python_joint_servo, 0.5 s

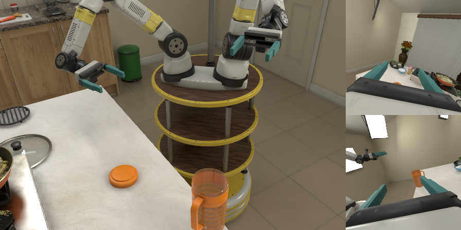R joints 57 33 14 107 60 90 43, 520 -286 1092, 37 92 -7, 92 -38 -11, 110. L joints 16 -10 -7 137 121 44 34, 582 226 1265, 96 -27 -9, -27 -96 0, 98. Camera 1525 247 1640, -81 -23 -54, -25 97 -4
right.servo_j([1.002, 0.572, 0.239, 1.864, 1.039, 1.578, 0.747])
right.gripper.move(0.110)
left.servo_j([0.281, -0.173, -0.117, 2.389, 2.114, 0.772, 0.587])
left.gripper.move(0.098)

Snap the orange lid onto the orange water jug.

left.servo_j([0.189, -0.081, 0.067, 2.467, 2.463, 0.624, 0.292])
